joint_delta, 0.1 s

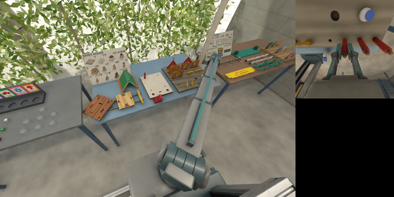R joints 49 87 209 229 0 -86 -50, 635 -680 58, 0 0 -100, 1 -100 0, 16. Torso joints 629. Base. Camera 26 144 832, 58 -21 -79, -34 -94 0

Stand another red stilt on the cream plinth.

R500518499499500482500484
